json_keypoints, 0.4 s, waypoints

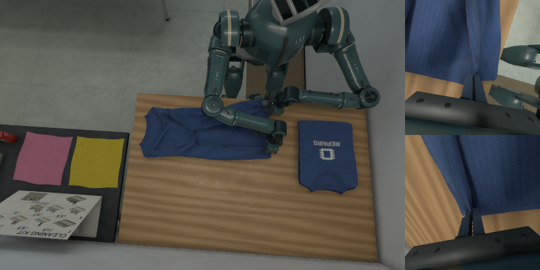R 497 -13 821, 26 -3 -96, -95 15 -27, 4. L 296 -9 851, -2 -27 -96, -100 3 2, 3. Base. Camera 679 -329 2018, -22 0 -98, 3 100 -1
{"right": {"points": [464.7, -9.8, 936.2, 508.0, -14.7, 823.8, 485.0, -11.1, 817.3]}, "left": {"points": [298.9, 23.3, 966.4, 284.8, -8.9, 851.1, 307.4, -9.5, 850.8]}, "base": [0.0, 0.0, 0.000]}

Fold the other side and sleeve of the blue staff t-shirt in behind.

{"right": {"points": [459.9, -9.1, 927.2, 503.2, -14.2, 814.9, 483.7, -11.1, 809.1]}, "left": {"points": [298.9, 23.3, 966.5, 283.6, -8.8, 851.2, 308.6, -9.5, 850.8]}, "base": [0.1, 0.1, 0.000]}
